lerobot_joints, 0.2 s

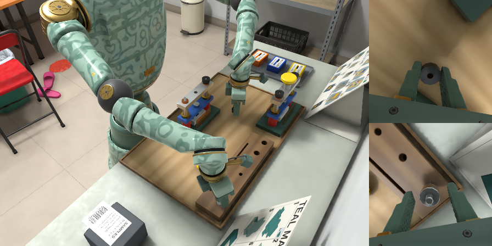R joints 75 18 -51 31 91 -98 -24, 654 -276 85, 9 15 -99, 87 -50 0, 50. L joints 85 19 -103 82 107 -86 121, 498 83 53, 0 0 -100, 51 -86 0, 28. Torso joints 356. Base. Camera 870 -676 822, -45 54 -71, 79 61 -4
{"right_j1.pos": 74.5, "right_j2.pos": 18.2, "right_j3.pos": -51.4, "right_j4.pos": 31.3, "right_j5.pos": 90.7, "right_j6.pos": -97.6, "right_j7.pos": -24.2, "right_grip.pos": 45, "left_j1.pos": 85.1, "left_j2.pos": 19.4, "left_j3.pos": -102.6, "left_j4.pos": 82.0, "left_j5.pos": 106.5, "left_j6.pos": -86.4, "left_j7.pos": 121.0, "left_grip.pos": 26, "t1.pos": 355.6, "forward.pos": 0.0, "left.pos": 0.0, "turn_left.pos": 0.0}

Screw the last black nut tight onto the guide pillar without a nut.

{"right_j1.pos": 74.5, "right_j2.pos": 18.3, "right_j3.pos": -51.4, "right_j4.pos": 31.3, "right_j5.pos": 90.7, "right_j6.pos": -97.6, "right_j7.pos": -24.1, "right_grip.pos": 45, "left_j1.pos": 90.2, "left_j2.pos": 18.9, "left_j3.pos": -102.3, "left_j4.pos": 86.8, "left_j5.pos": 111.8, "left_j6.pos": -90.2, "left_j7.pos": 128.0, "left_grip.pos": 17, "t1.pos": 355.6, "forward.pos": 0.2, "left.pos": -0.2, "turn_left.pos": 0.0}
